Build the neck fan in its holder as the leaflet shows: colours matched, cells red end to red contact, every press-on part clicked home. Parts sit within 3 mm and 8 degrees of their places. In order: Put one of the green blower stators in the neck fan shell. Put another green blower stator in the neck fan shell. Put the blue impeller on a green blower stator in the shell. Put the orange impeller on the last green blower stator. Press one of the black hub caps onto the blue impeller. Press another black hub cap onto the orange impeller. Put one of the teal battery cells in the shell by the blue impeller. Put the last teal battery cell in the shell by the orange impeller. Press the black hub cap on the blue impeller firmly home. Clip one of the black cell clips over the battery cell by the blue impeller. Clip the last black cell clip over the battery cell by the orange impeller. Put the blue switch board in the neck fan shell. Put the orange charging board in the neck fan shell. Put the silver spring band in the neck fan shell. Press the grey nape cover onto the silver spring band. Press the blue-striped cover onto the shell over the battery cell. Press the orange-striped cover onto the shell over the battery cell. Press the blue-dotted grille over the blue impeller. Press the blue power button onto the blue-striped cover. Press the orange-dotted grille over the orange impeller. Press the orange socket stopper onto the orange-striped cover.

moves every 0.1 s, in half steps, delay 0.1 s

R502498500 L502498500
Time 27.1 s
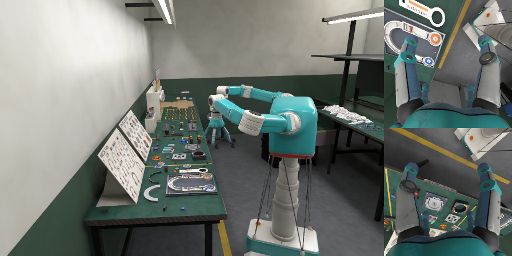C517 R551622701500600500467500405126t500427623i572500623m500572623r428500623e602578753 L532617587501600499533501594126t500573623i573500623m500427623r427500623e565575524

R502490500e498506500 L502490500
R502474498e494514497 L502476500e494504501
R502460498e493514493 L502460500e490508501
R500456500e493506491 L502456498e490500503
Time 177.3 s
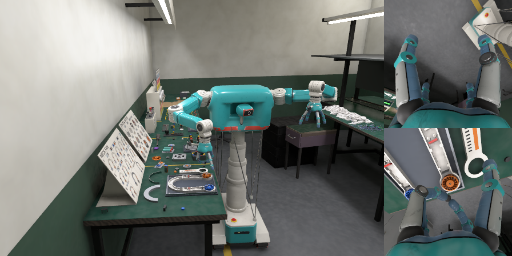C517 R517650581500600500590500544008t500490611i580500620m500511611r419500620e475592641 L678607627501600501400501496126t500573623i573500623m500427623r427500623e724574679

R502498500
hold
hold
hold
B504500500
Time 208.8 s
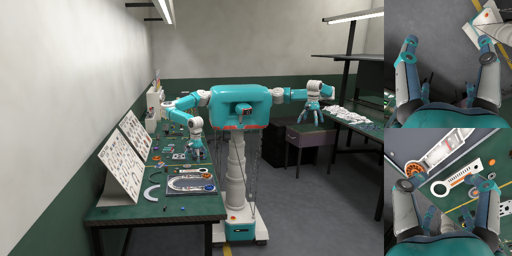C517 R500650602499600499464500593083t500448623i544500623m500545623r456500623e455588662 L678607635501600501400501495126t500573623i573500623m500427623r427500623e724574686

R444496561502434500500t500509500i488500500m500488500r512500500
R442498561502434500500t500509500i488500500m500488500r512500500
R442498561502434500500t500512500i495500500m500495500r505500500
R444498559500432498500t500512500i495500500m500495500r505500500
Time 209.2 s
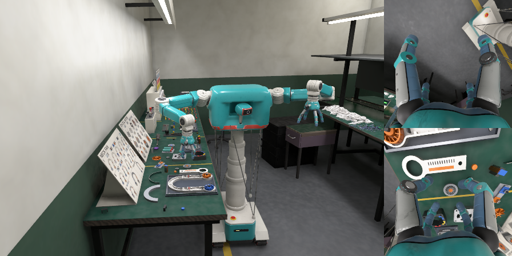C517 R486650616499600500420499560056t500461623i530500623m500530623r470500623e446583676 L678607635501600501400501495126t500573623i573500623m500427623r427500623e724574686

R444498561500432498500t500512500m500497500r503500500
R444498561502434500500t500504498i490500497m500490497r510500497
R444496561502434500500t500503500i499500500m500498500r502500500
R444496561500432500500t500506499i493500498m500493498r508500498
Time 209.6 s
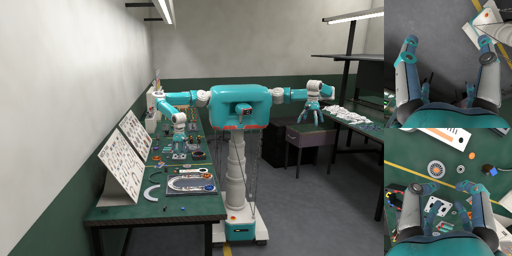C517 R474650629500600500401500515041t500470622i524500622m500524622r476500622e440575690 L678607635501600501400501495126t500573623i573500623m500427623r427500623e724574686

R442498559500432500500t500514496i485500494m500485494r515500494
R444498559502434498500t500501500i499500500m500499500r501500500
R444498559502434498500i507500502m500507502r492500502
R446498557500434500500i511500504
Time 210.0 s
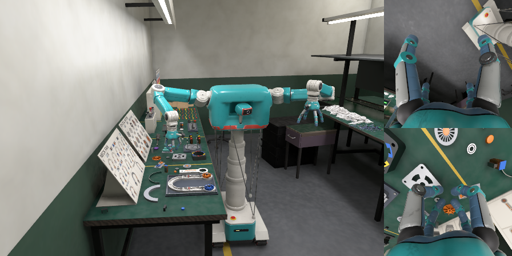C517 R463650640500600500404500472027t500477621i518500620m500518620r483500620e439564703 L678607635501600501400501495126t500573623i573500623m500427623r427500623e724574686

R455496546500446500500r493500502
R467496535500460500500m500503501
R480498520500476500500
R491498511500488500500
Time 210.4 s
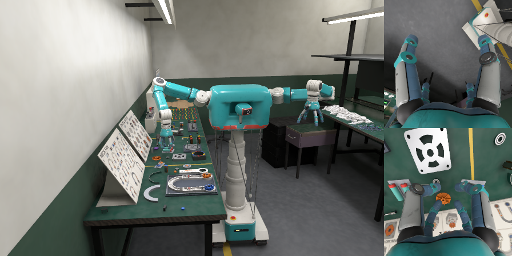C517 R454650649500600500420500440040t500473623i526500623m500527623r473500623e440557710 L678607635501600501400501495126t500573623i573500623m500427623r427500623e724574686

hold
hold
hold
hold
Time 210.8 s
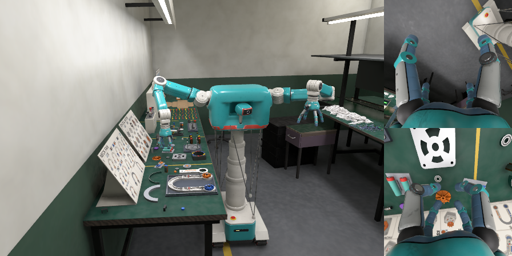C517 R454650650500600500422500437041t500473623i527500623m500527623r473500623e440556710 L678607635501600501400501495126t500573623i573500623m500427623r427500623e724574686

hold
R500498500
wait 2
R500498500 B499500500
B491500500
R500498502 B477500500
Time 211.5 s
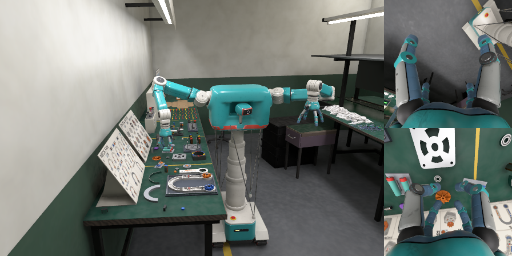C517 R454650650500600500422500437041t500473623i527500623m500527623r473500623e440557712 L678607635501600501400501495126t500573623i573500623m500427623r427500623e723574688

B462500500
B452500500
B448500499
B449500499
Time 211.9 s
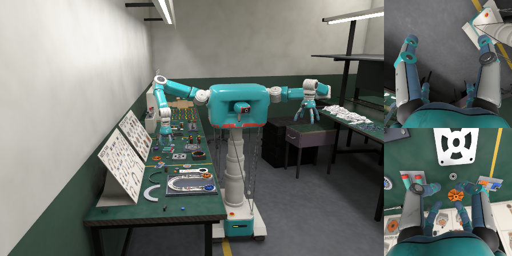C517 R453650668500600500422500437041t500473623i527500623m500527623r473500623e439556731 L677607653501600501400501495126t500573623i573500623m500427623r427500623e723574707

B457500499
B470500499
B485500499
hold
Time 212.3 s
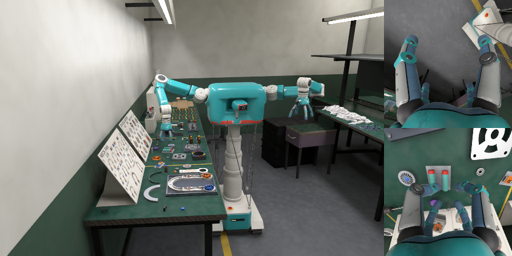C517 R452650684500600500422500437041t500473623i527500623m500527623r473500623e439557744 L677607669501600500400501495126t500573623i573500623m500427623r427500623e722574720

hold
hold
hold
hold
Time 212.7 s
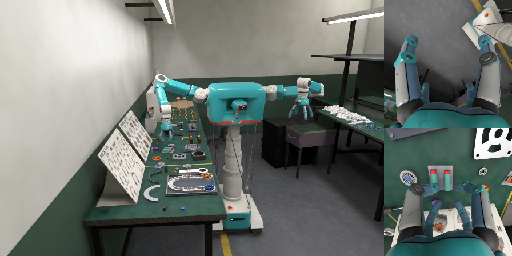C517 R452650684500600500422500437041t500473623i527500623m500527623r473500623e439557744 L677607669501600501400501495126t500573623i573500623m500427623r427500623e722574720

hold
hold
hold
R496512502
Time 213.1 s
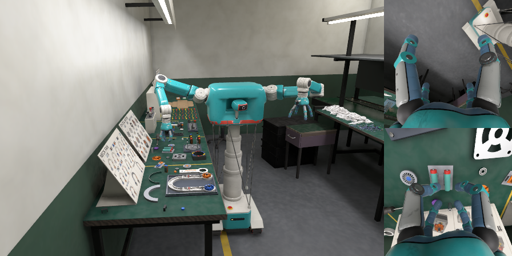C517 R452650684500600500422500437041t500473623i527500623m500527623r473500623e439557744 L677607668501600501400501495126t500573623i573500623m500427623r427500623e722574720

R494526501
R496534502
R498530502
R498522502
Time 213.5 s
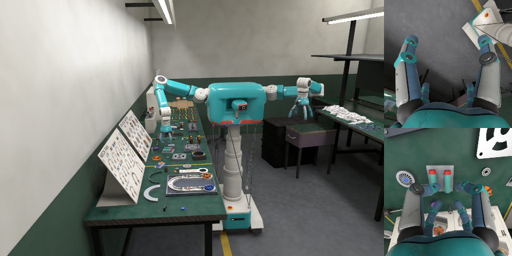C517 R451656684500600500422500437041t500473623i527500623m500527623r473500623e438560742 L676607668501600501400501495126t500573623i573500623m500427623r427500623e722574720

R498512502
R500506502
hold
hold
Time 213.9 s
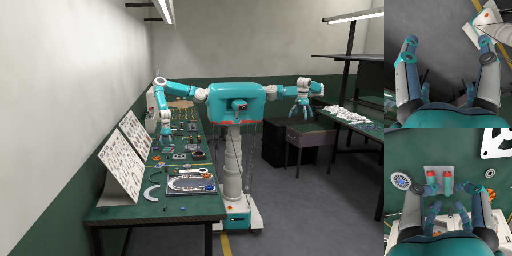C517 R451659684500600500422500437041t500473623i527500623m500527623r473500623e437561741 L676607668501600501400501495126t500573623i573500623m500427623r427500623e722574720

R500498500
hold
hold
hold
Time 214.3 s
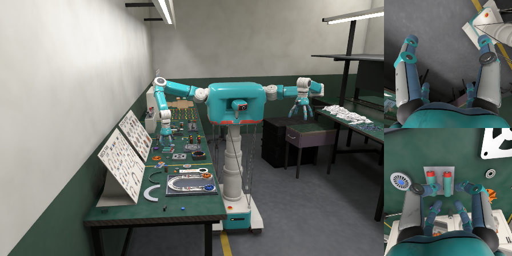C517 R451659684500600500422500437041t500473623i527500623m500527623r473500623e437561741 L676607668501600501400501495126t500573623i573500623m500427623r427500623e722574720

R500506500
R500516500
R500524502498500498500 L500498502
R500530502
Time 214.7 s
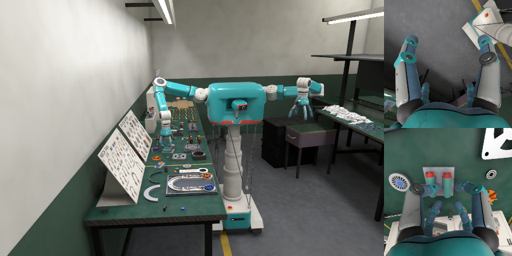C517 R451662684500600500422500437041t500473623i527500623m500527623r473500623e437563740 L676607668501600501400501495126t500573623i573500623m500427623r427500623e722574720

R500530502
R502526500
R500518500
R500512502
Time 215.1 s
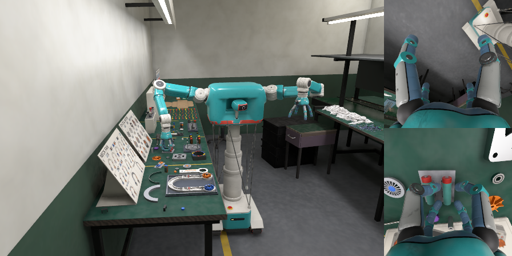C517 R451668684501600500422500437041t500473623i527500623m500527623r473500623e436567738 L676607668501600501400501495126t500573623i573500623m500427623r427500623e722574720

hold
hold
hold
hold
